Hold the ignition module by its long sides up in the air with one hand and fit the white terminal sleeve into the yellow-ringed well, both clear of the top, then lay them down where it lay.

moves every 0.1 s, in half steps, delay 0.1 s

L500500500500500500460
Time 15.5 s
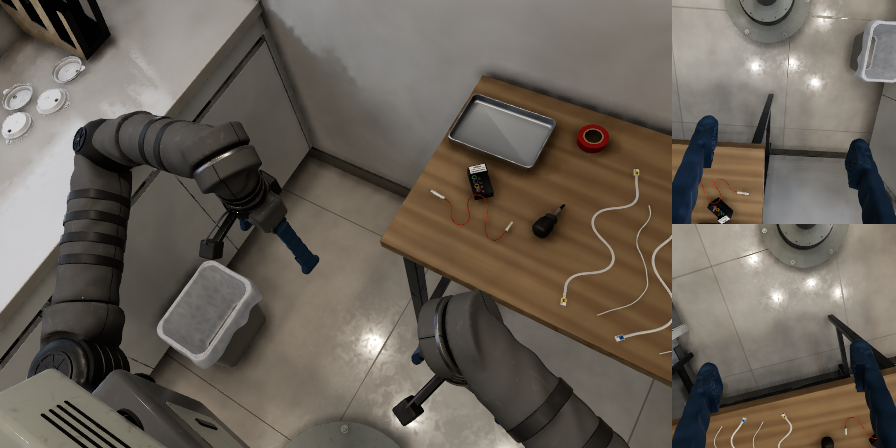C561 R502711294500600500422500562124e550664228 L434701350500600500422500562124e366670386

R504504507499504503500 L508504502500500500460
R511508519501512506500 L519512505502500499460e506494499
R521516536503522512500 L537522511e511490498
R529522550503532517500 L552530514502500496460e520490498
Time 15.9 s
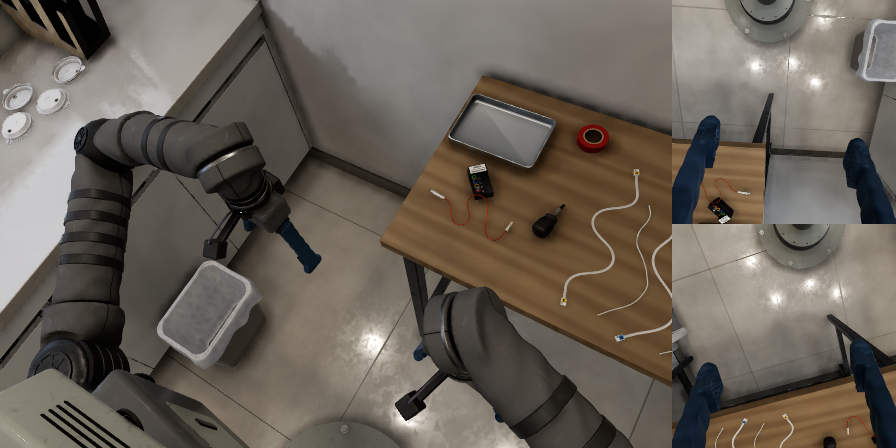C561 R503711295498600500424498565124e550664228 L435702351500600500422500562111e367670386

R535526561503538521500 L561536518504498495460
R539530568503542521500 L567540519503498494460
R538530570503542521500 L568542521503498494460
R538530570505542520500 L569542520503500494460
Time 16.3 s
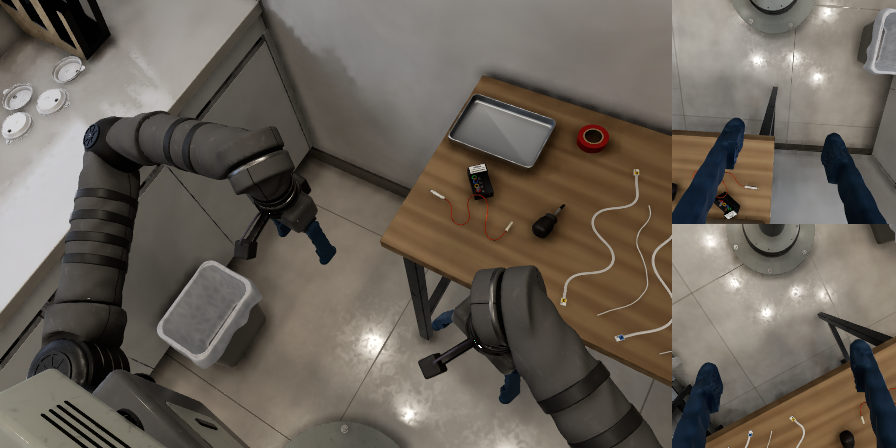C561 R508716305486599503440489579124e551670230 L445708354502600502421500561066e371669386

R540530569506542522500 L569542520504500495482
R540530569506544522500 L569542520506500494500
R540530569506544522500 L569540520
R538530570506544522500 L569540520505498493500
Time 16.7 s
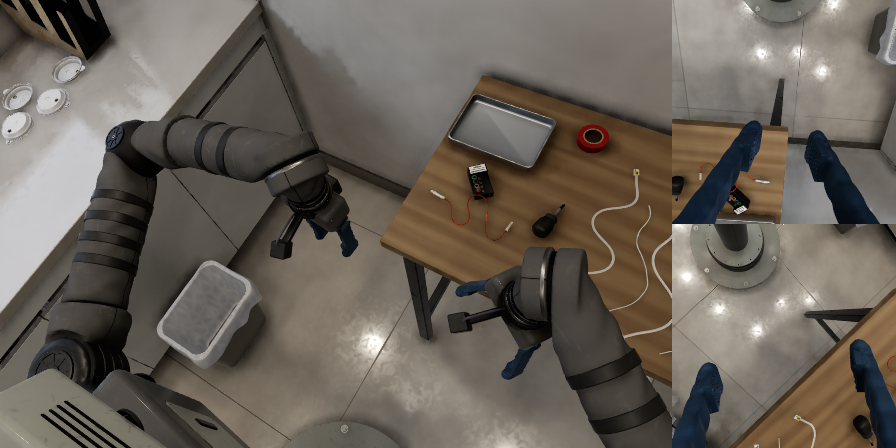C561 R515721318474596511466481592124e552679233 L458716357504600504421501561044e381673385

R540530569506542522500 L568540518
R540530569503542521500 L568542518503498494500e543532494
R540530569503542521500 L568542521503500494500e543532491
R540528569503544521500 L569542520505500493500e543532491
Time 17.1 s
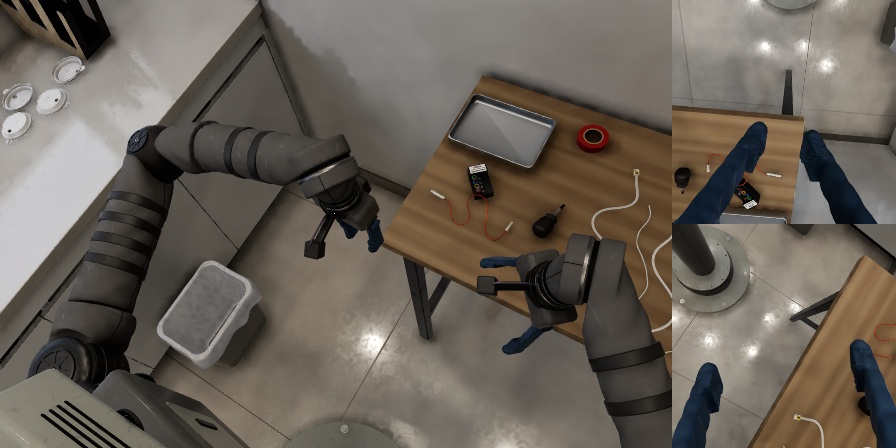C561 R522726330466592519492477597124e551685236 L469723361507600506420502561034e388678384

R541528571506544522500 L568540521e544528488
R541528571506544522500 L569540520506498494500
R541530571506542522500 L569540520506498494500
R541530571506542522500 L569542520e540508486
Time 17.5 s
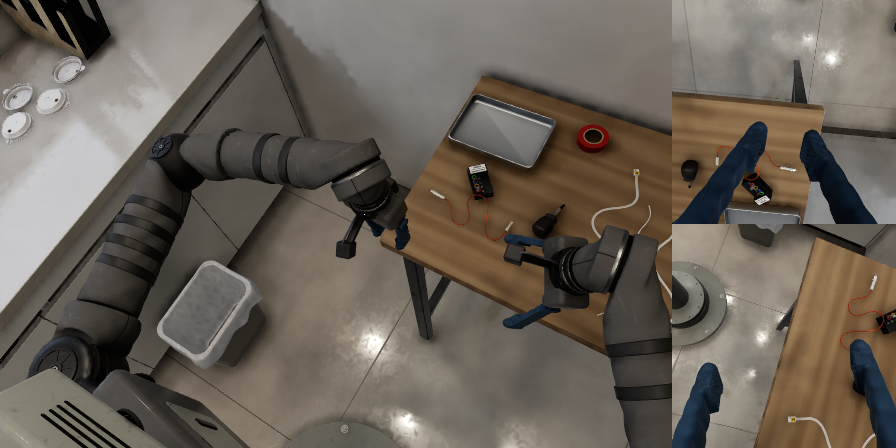C561 R528731341460587530519476595124e550692240 L481729364510599508420503560034e396682382

R541530571505544520500 L567542519503500494500
R541528571505544520500 L569540520503500494500
R541528571503544521500 L568540521505500493500
R541528571506544522500 L569540520
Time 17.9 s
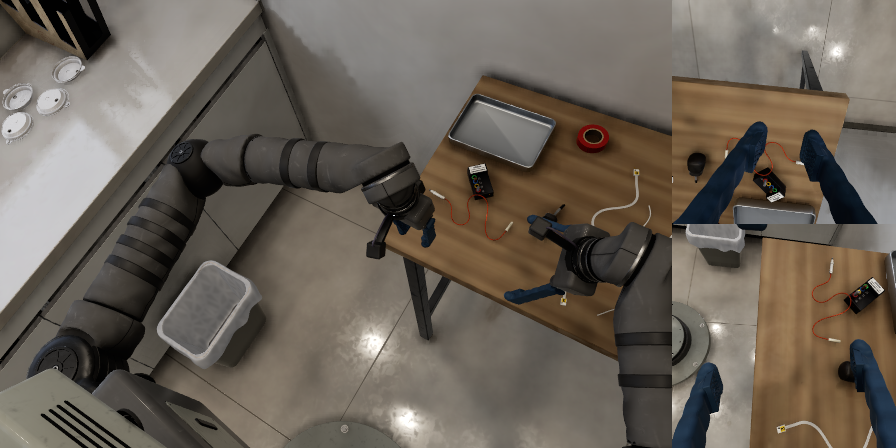C561 R534735351459582540541477588124e549697243 L490735367512599510420504560034e401683380

R543528570506544522500 L568542518506498494500
R543528570506544522500 L568542518e544510477
R543528570505542520500 L569542520505498493500e543510475
R541530571503542521500 L568540521505500493500
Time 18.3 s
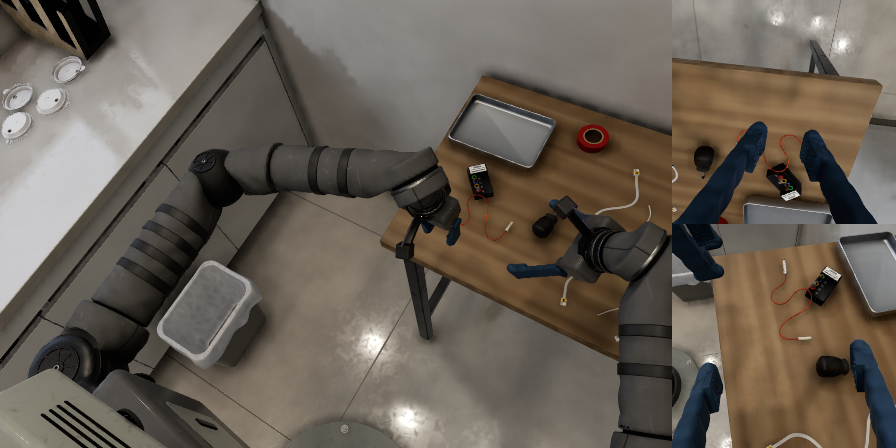C561 R541740363460575552564483575124e546702249 L502742370514598512420504559034e409686376

R541528571503544521500 L569540520505500493500
R543530570504544523500 L568542518
R542532573506544522500 L567544517504500495500
R538540578505544520500 L564548514504500495500
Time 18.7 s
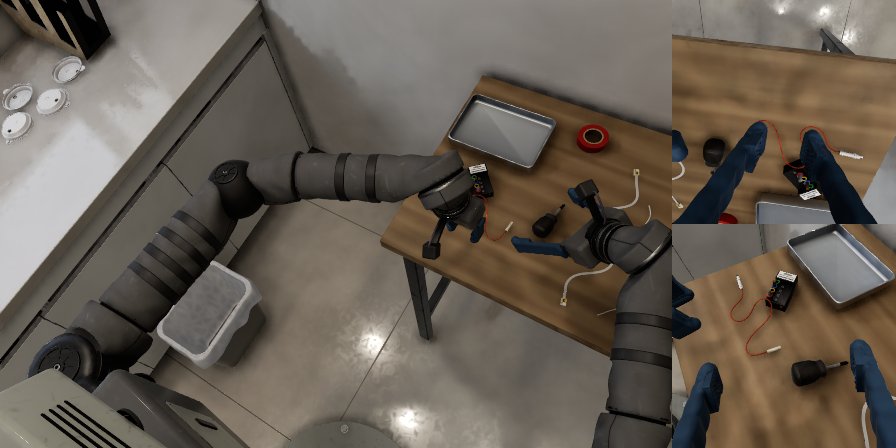C561 R548744374464569562582491557124e543707255 L513749373517598514420505559034e418688371

R522558582504538519500 L561554509
R501576585503530512500 L556558505
R482584577502518508500 L548556500
R473580562 L538548499501498497500
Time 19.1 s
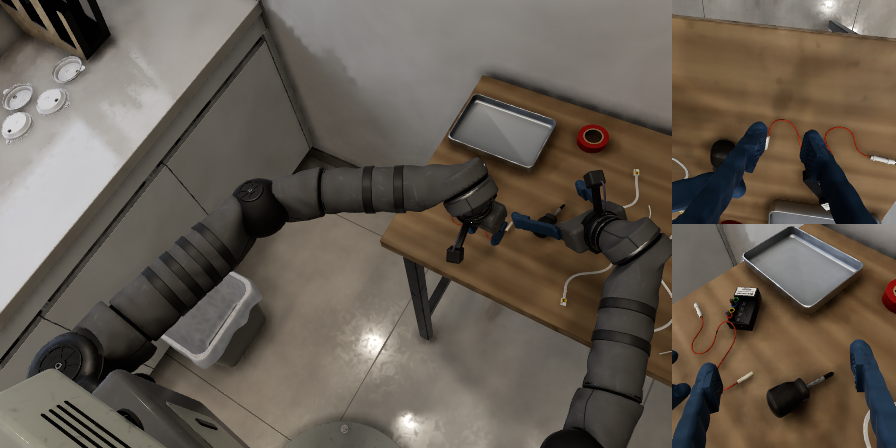C561 R551756389470565570592500539124e534713268 L524759375518597515420505559034e429694362

R477558541 L527534498e523510475
R485532522
R493512508501502497500
hold
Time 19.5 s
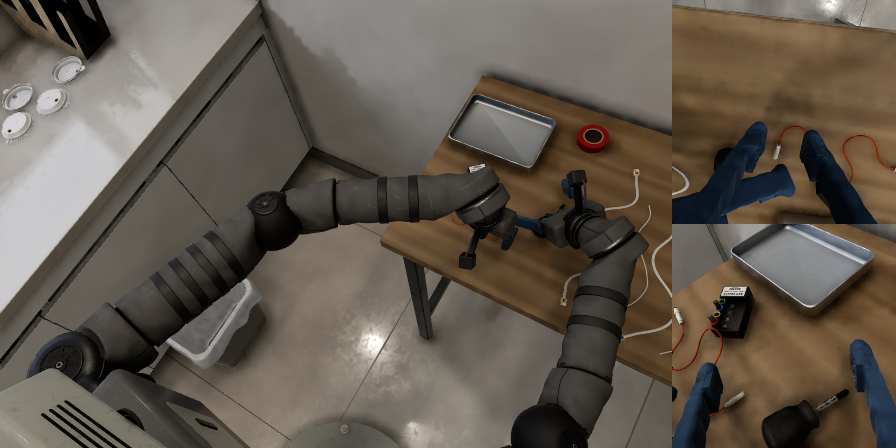C561 R548763394471564571593500538124e529714274 L527763374519597516419506559034e432695359

hold
hold
R516516500498506501500 L503506505500502500479
R531532501497510499500 L507510508
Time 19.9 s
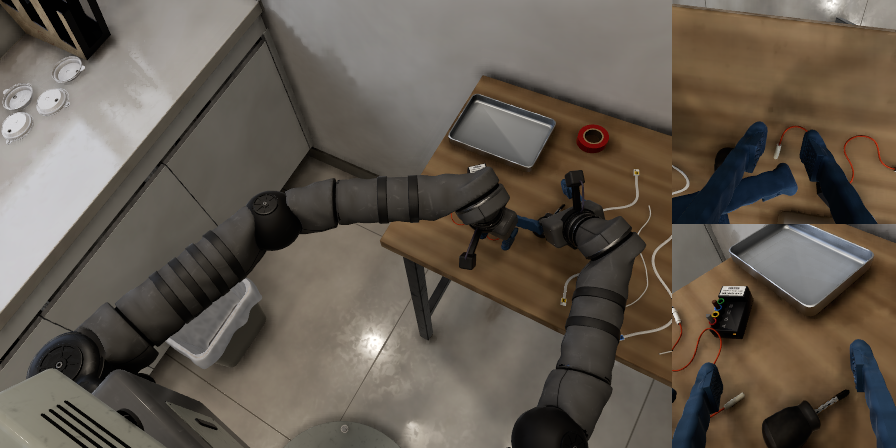C561 R548763394472564571593500537124e529715273 L527763375519597516419506559034e432695359

R531538501497510499500 L510514510
R519532501 L512514509
R508520502 L512514509
R507512505 L510514510502500499500
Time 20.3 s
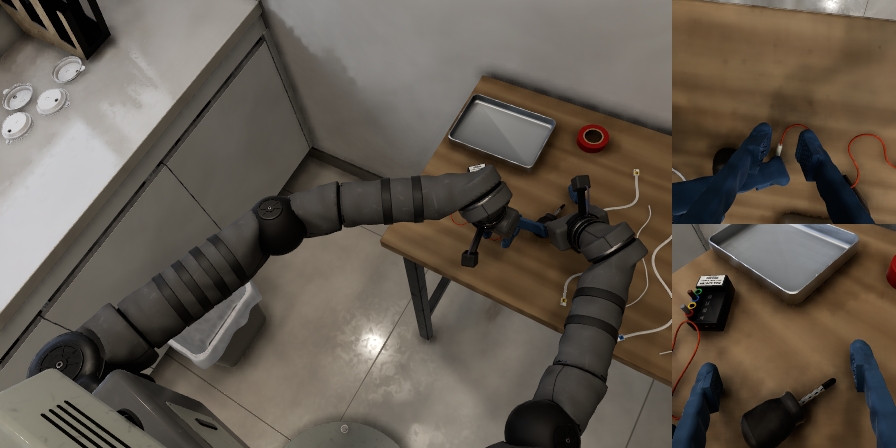C561 R552769394475565572595500532124e527715276 L529766376519597515420506560013e434696356

R509508508 L511514512
R511508512 L513514511502502499500
L509510508
hold
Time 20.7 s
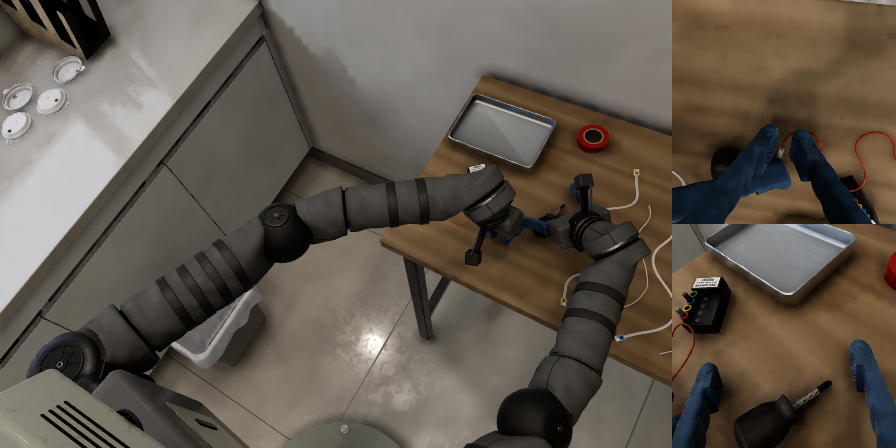C561 R553769395475565572595501532124e525713279 L531768378519597516420506560013e436697354

hold
L500502500
hold
hold
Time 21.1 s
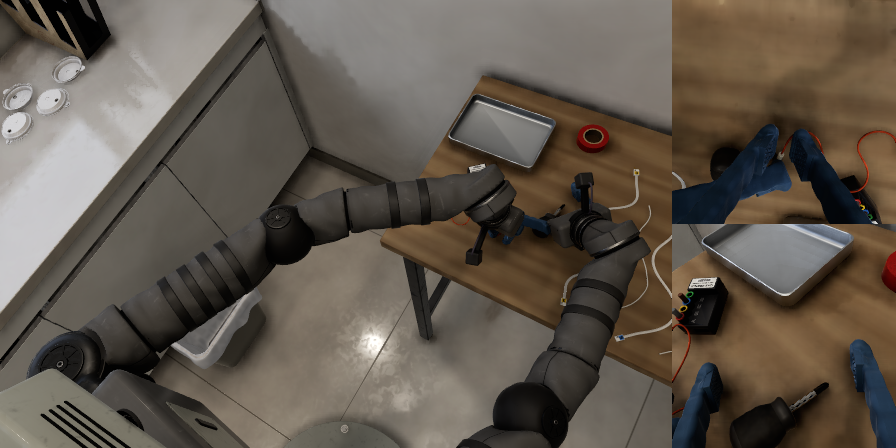C561 R554769396475565572595501532124e524712281 L531768378519597516420506560013e436697353

hold
hold
L507506508500504500500
L513514515500506500500
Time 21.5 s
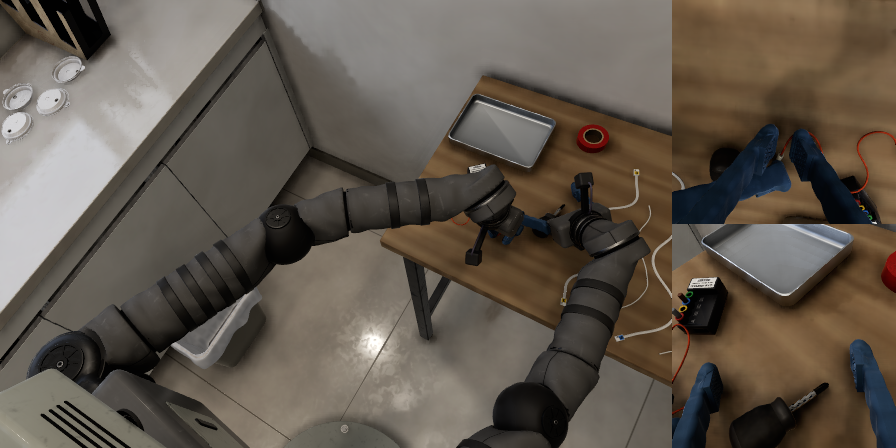C561 R554769396475565572595501532124e524712281 L531768378519597516420506560013e436697353

L517520522500508500500
L516520523500510500500
L510514517
L505508509
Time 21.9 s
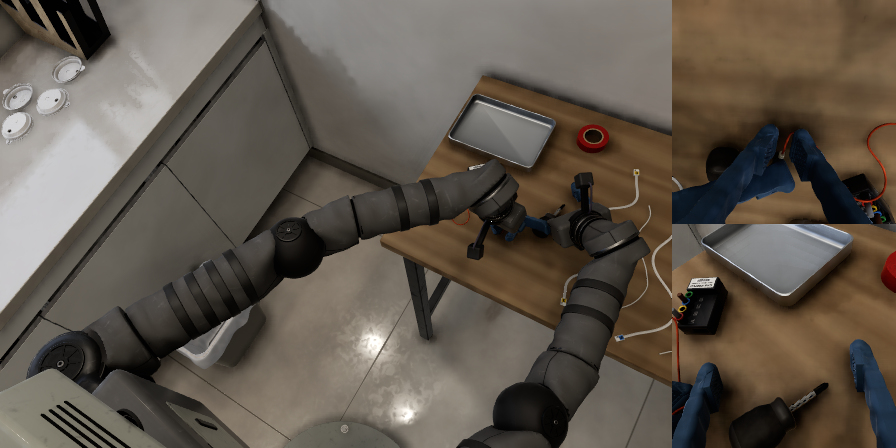C561 R554769396475565572595501532124e524712281 L533771382520597514424506565013e442698345

hold
hold
hold
L501504502500500500487
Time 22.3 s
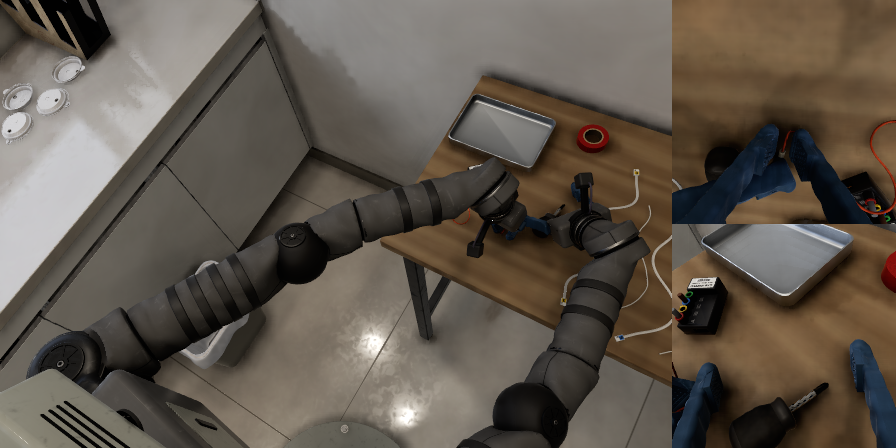C561 R554769396475565572595501532124e524712281 L534771382520597514424506565013e442698344

hold
hold
hold
hold
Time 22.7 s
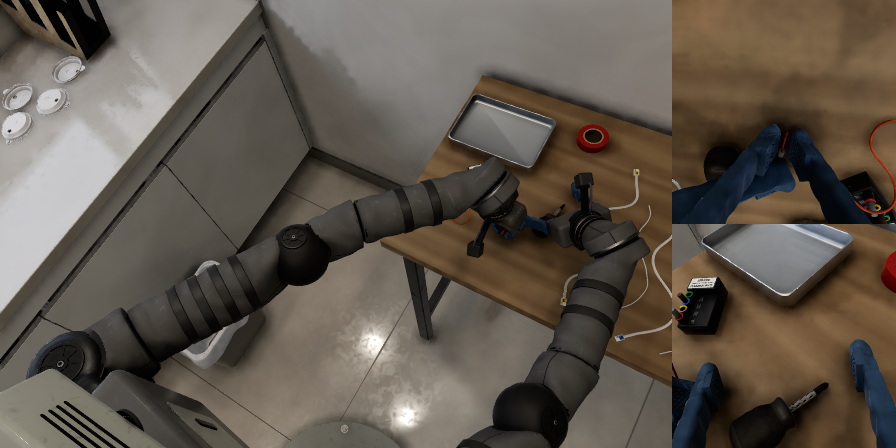C561 R554769396475565572595501532124e524712281 L534771382520597514424506565005e443698344

hold
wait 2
R506490506499500498460
R511478515499500498460
R512464516500500500460e456430564 L498494497
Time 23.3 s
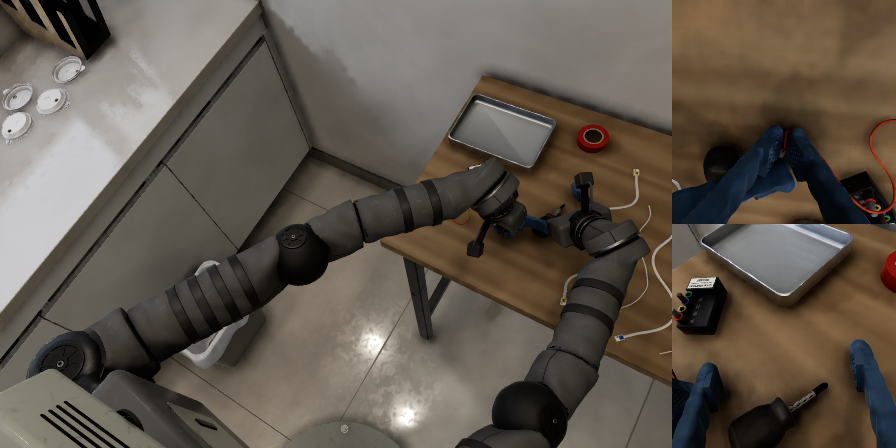C561 R554769396476566571595500532124e523712281 L534771382520597515424506565004e443698344

R508460514e476452539 L488476486
R506464506500500500460e505484501 L473456481497494502500
R504468502499500498464 L453444483489482504500
R498472501 L442448492482472508500
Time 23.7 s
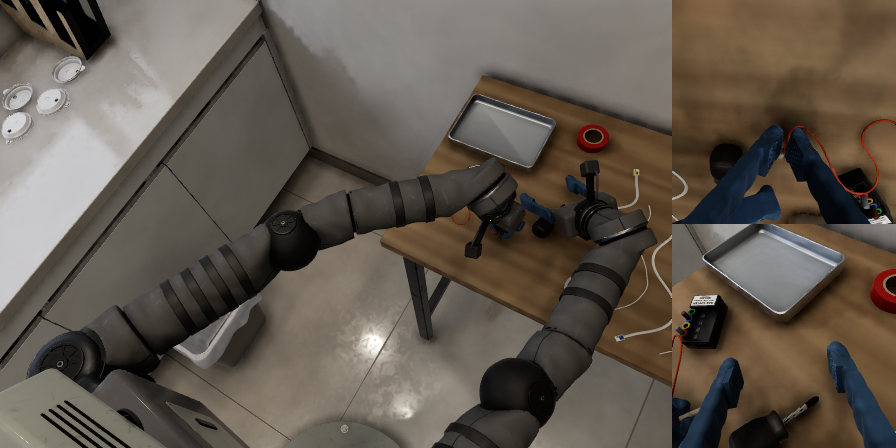C561 R556763398476565572595500532084e520704288 L532767380520597515423506564004e439697350

R488480503503502501500 L439460503475464510500
R479488500505504501500 L444470511473460513500
R474494499507506500500 L446478515473458513500
R469496499508506502500 L449478516473458513500
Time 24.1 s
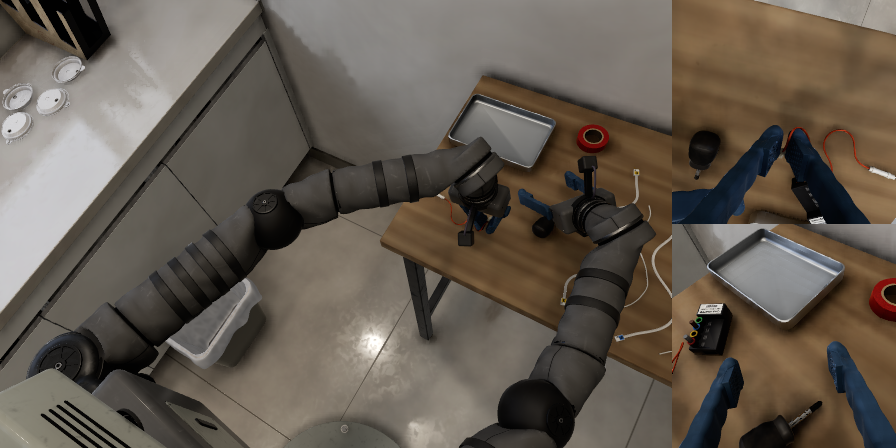C561 R554760399477565573595500530084e525708281 L522761381513599505412509546004e433693358

R468496500508506502500 L447480517475458512500
R469496502506506503500 L448480518474458511500
R469496502506506503500 L450480517474458511500
R469496502506506503500 L452480516474460511500
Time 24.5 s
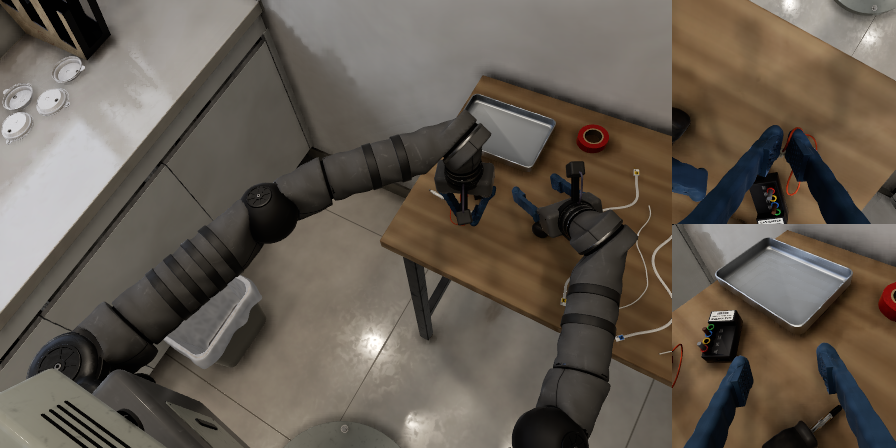C561 R548759399480561576596499526064e530716272 L513757384506599491402508519004e430690361

R469496502508506502500 L455480514473460509500
R470496501507506500500 L460482514473460506500
R470496501507506500500 L469484514472458500500
R469494502505506501500 L475484510472458495500
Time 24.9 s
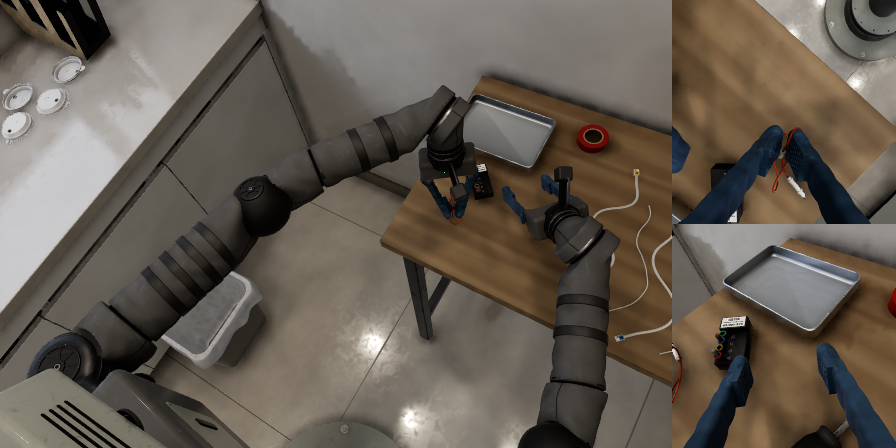C561 R544758399482559579597499523064e531719268 L507754386505598479400505498004e428689363

R469496502506506503500 L480486509473458493500
R469494502506506503500 L482484508473460490500
R469496502508506502500 L482486508473460490500
R469496502 L482484508473458490500e431540540
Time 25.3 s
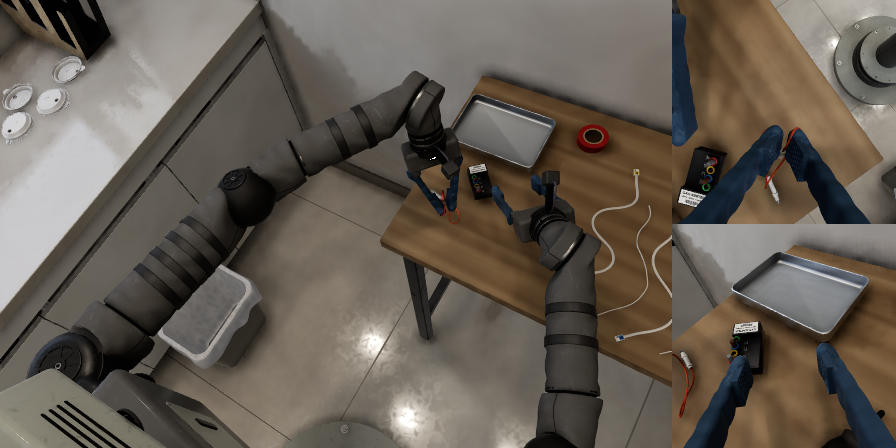C561 R538757399484555582598500519064e531723264 L503752388517592466405507471004e418692371

R469496502507504500500 L482484508473458490500
R470498501505506501500 L482486508473458490500
R469498499506506503500 L483484510472460488500
R471498498505506501500 L483484510472460488500
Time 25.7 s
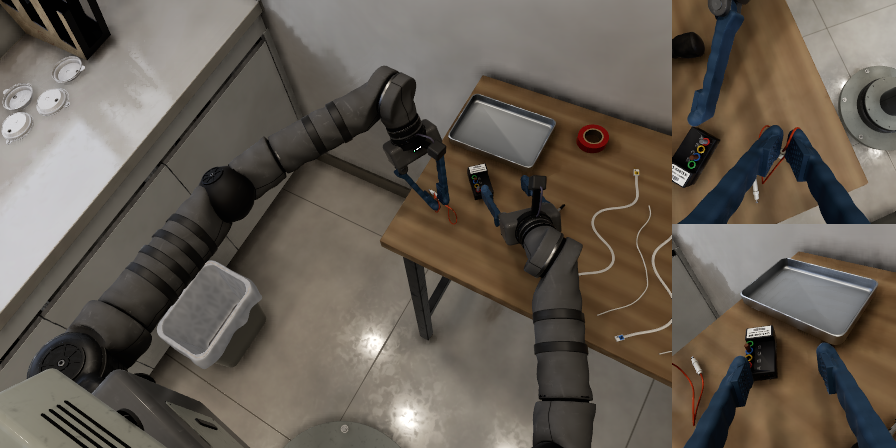C561 R533757400487552584599500516064e531726262 L500749389531585459415506448004e406700376

R470502496505504501500 L483484510472460488500
R469504495 L484486509473460490500
R471508494 L486488508479466491500
R475508493 L490490506483474494500
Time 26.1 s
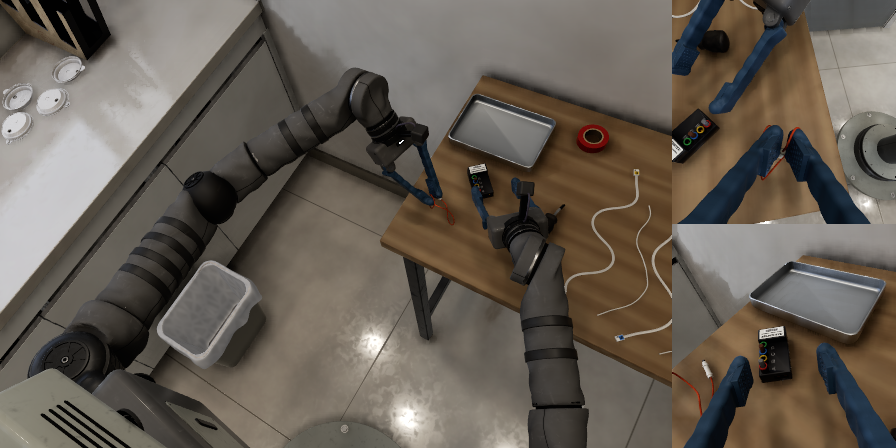C561 R529757399488550586599500514064e531728260 L498747390544578455427503432004e398705379

R484508496 L493494504
hold
hold
hold
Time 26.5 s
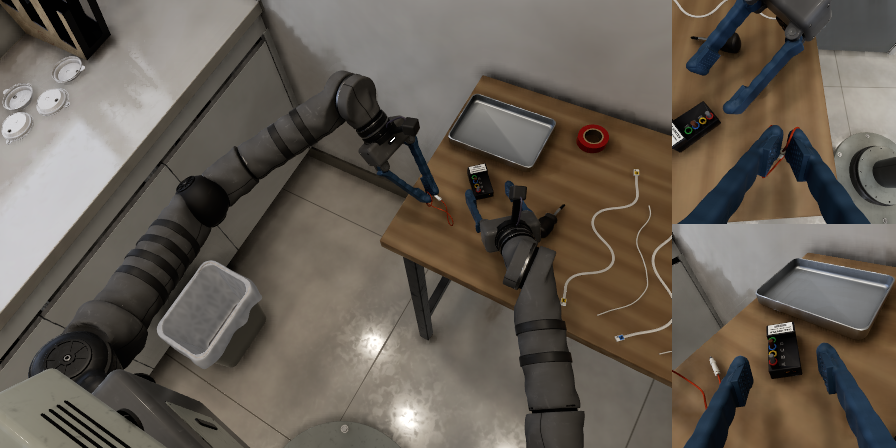C561 R526758398488550586599500514064e530730259 L497746391550574455433500426004e392709379

hold
hold
hold
hold
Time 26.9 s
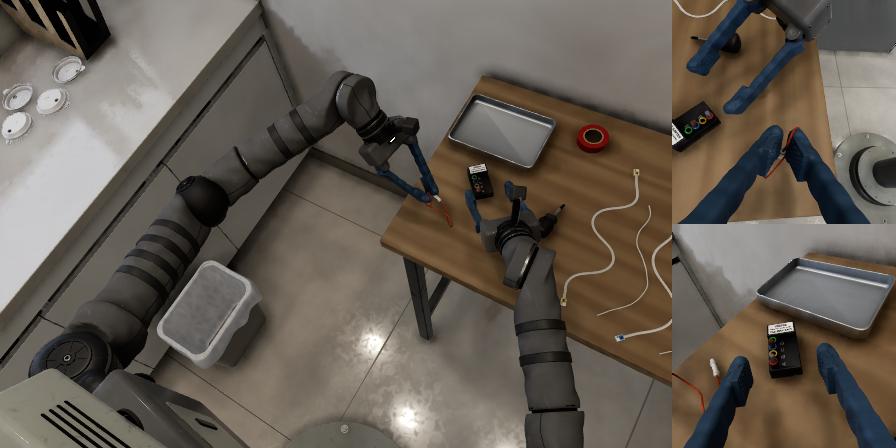C561 R526758398488550586599500514064e530730259 L497746391550574455433500426004e392709379

hold
hold
hold
hold
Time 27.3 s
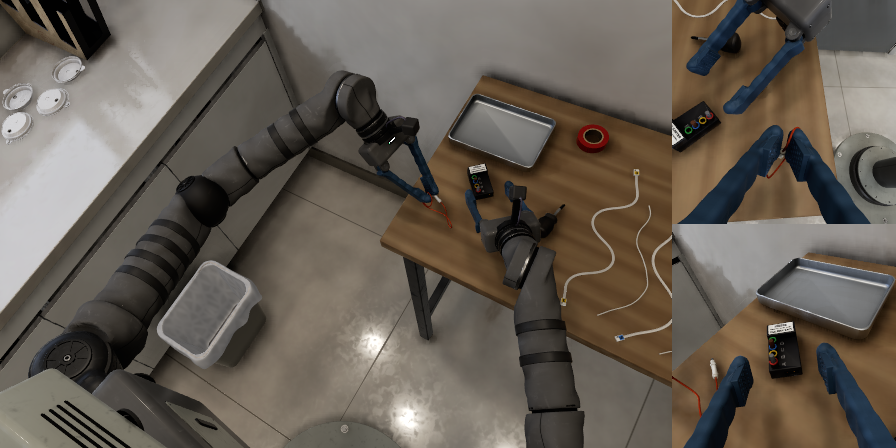C561 R526758398488550586599500514064e530730259 L497746391550574455433500426004e392709379

hold
hold
hold
hold
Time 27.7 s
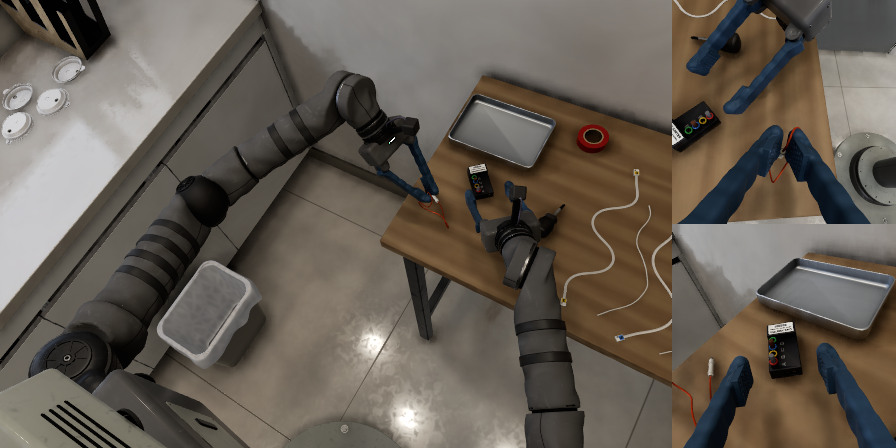C561 R526758398488550586599500514064e530730259 L497746391550574455433500426004e392709379

hold
hold
hold
hold
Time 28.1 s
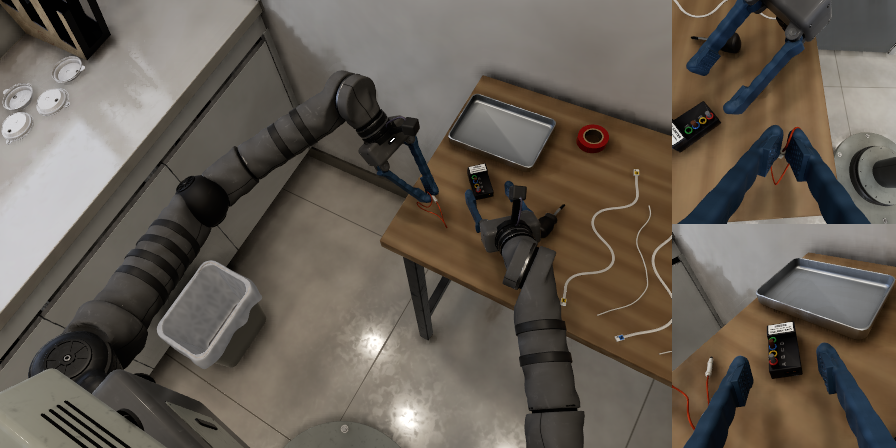C561 R526758398488550586599500514064e530730259 L497746391550574455433500426004e392709379

hold
hold
hold
hold
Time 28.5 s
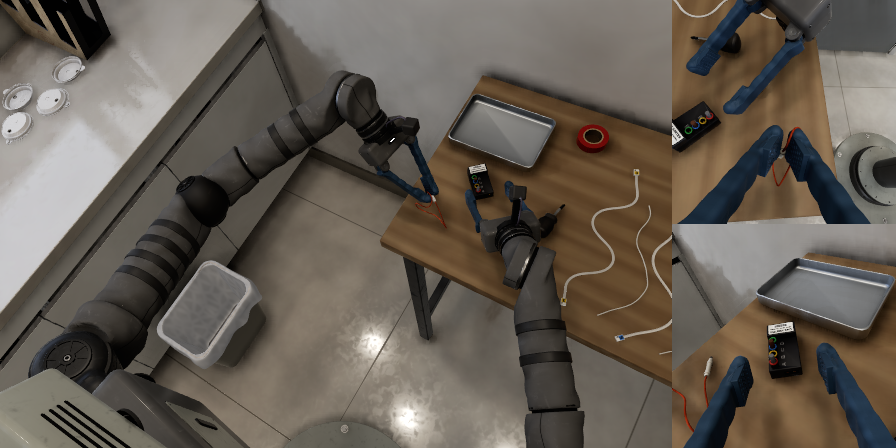C561 R526758398488550586599500514064e530730259 L497746391550574455433500426004e392709379

hold
hold
hold
hold
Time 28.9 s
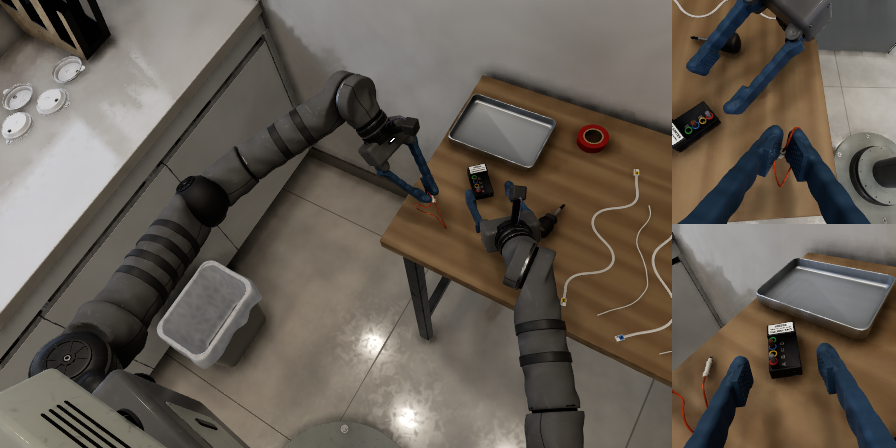C561 R526758398488550586599500514064e530730259 L497746391550574455433500426004e392709379

hold
hold
hold
hold
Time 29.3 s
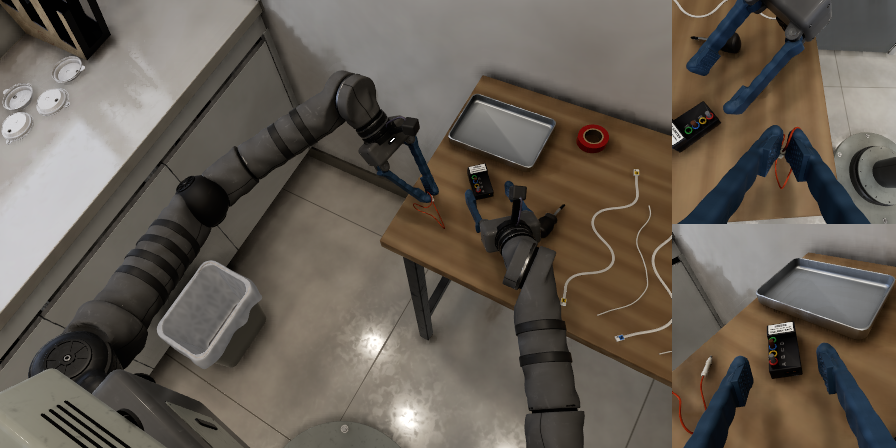C561 R526758398488550586599500514064e530730259 L497746391550574455433500426004e392709379

hold
hold
hold
hold
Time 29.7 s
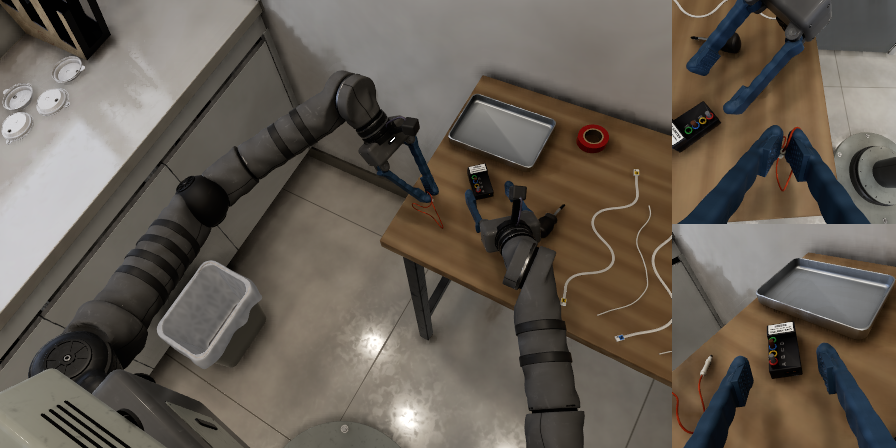C561 R526758398488550586599500514064e530730259 L497746391550574455433500426004e392709379

hold
hold
R496518514
R494536529
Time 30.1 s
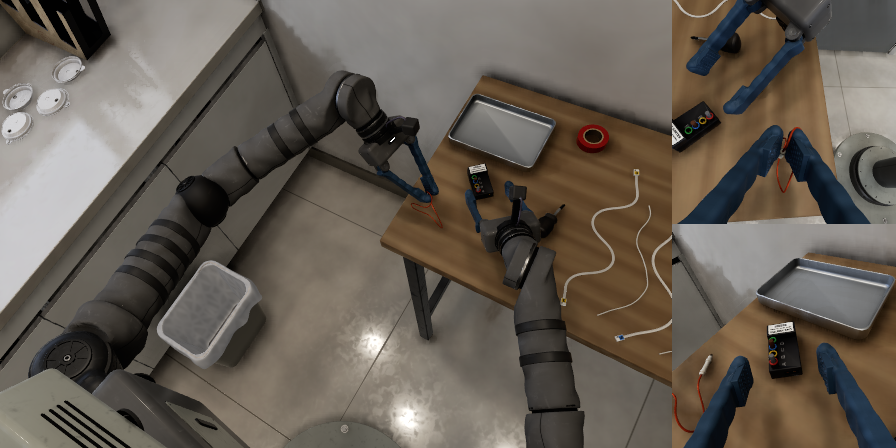C561 R526759399488550586599500514064e530730259 L497746391550574455433500426004e392709379

R490550538
R492552539
R495546531
R496538525
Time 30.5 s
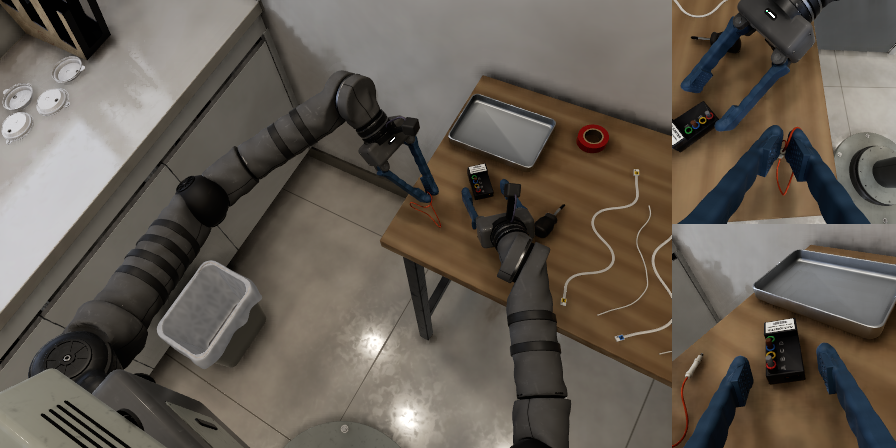C561 R525766404487550586599500515064e526732264 L497746391550574455433500426004e392709379

R497524515
hold
hold
hold
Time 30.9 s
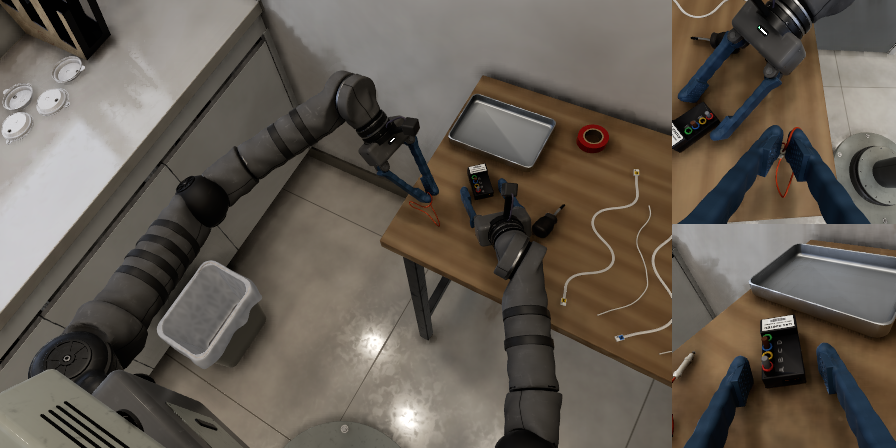C561 R525769406488550586599500514064e523732268 L497746391550574455433500426004e392709379

hold
R499504503500500500460
R499502503500500500490
R499502503500500500490
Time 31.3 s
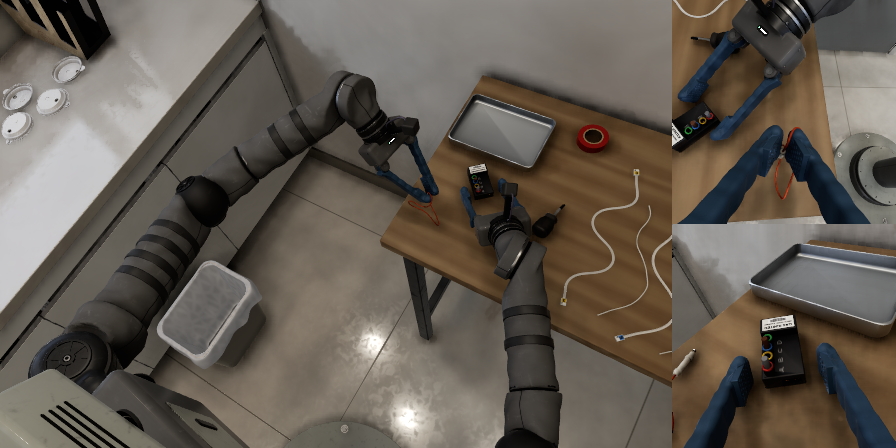C561 R525769406488550586599500514064e523732268 L497746391550574455433500426004e392709379

R498502501500500500460
R500502500500500500461
hold
hold
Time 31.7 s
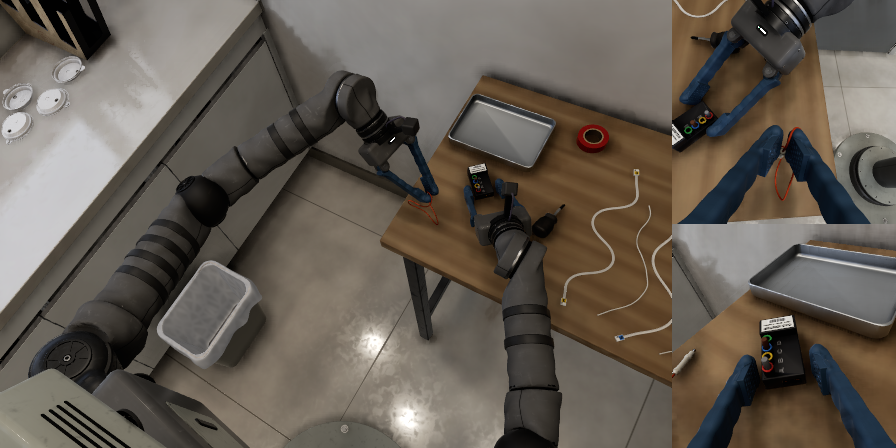C561 R525769407488550586599500514054e523732268 L497746391550574455433500426004e392709379

hold
hold
hold
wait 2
R500478500 L505498497
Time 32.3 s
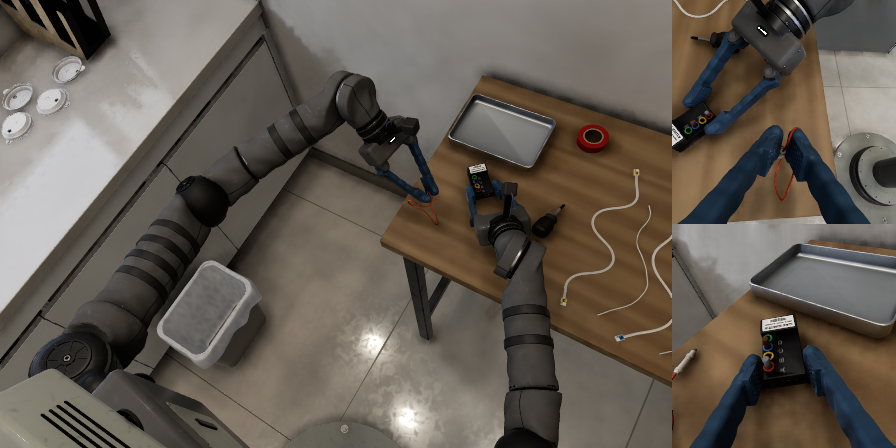C561 R524769406488550586599500514039e523732268 L497746391550574455433500426004e392709379

R497456499500498500500 L509496495
R488434491500488500500 L512494493
R476432482500476500500 L512492493
R466450473500466500500 L514492492
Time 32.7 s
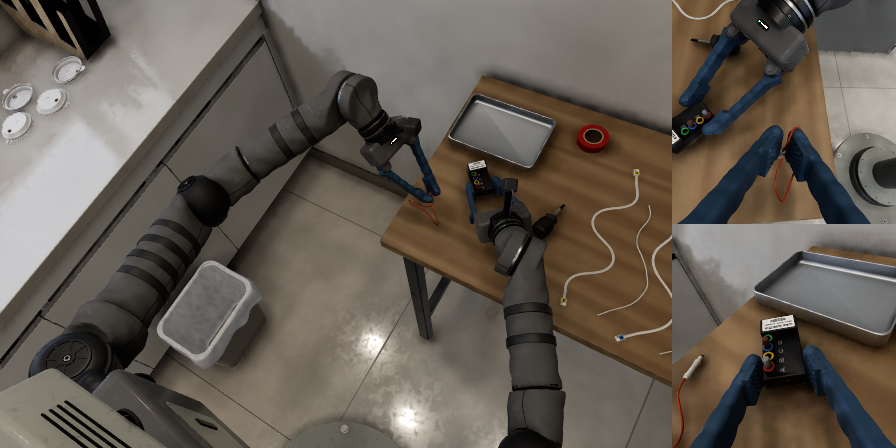C561 R524764406486550586599500516039e525730267 L498745390550574455433500426004e393709379

R459470468500458500500 L514492492
R457484465500454500500 L514494492
R456490463501454502500 L514494492
R453492462501454502500 L514494492
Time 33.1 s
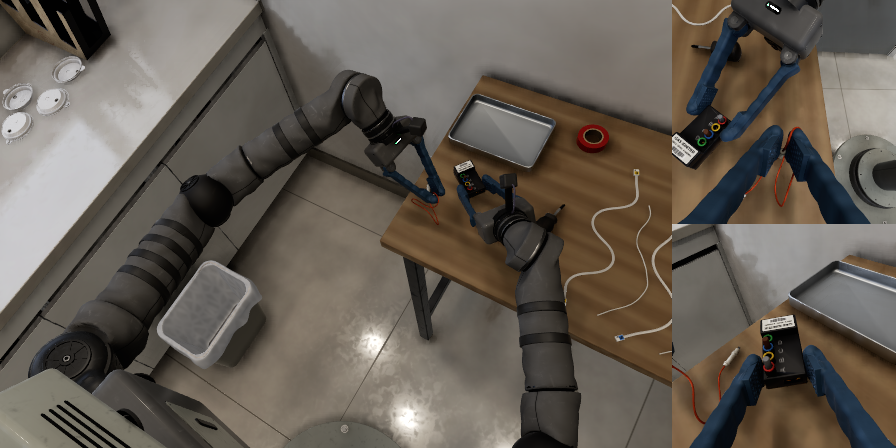C561 R517758401467551580592499539039e528726266 L500744389550574455433500426004e395708379

R453492462501454502500 L514492492
R454492464500454500500 L514492492
R456492463500454500500 L514492492
R460494467500460500500 L512492493
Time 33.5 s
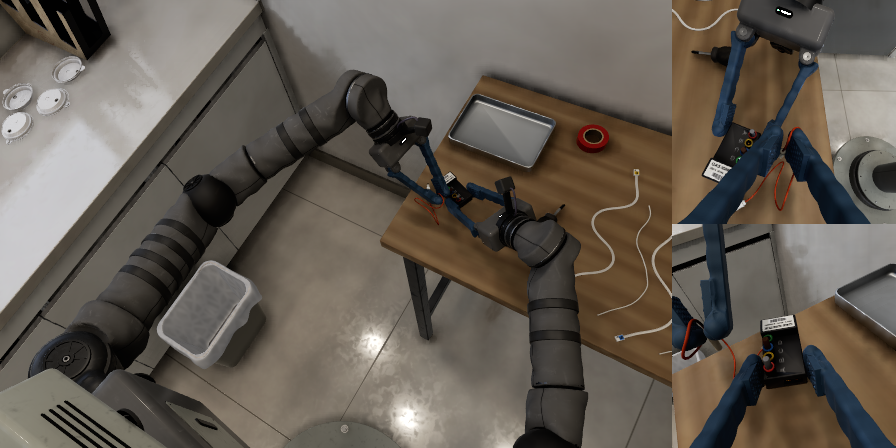C561 R510757395450550570581500558039e529724267 L502743388550574455433500426004e397707378

R471494473501468502500 L512492493
R481496483501480502500
hold
R496498498500496500500
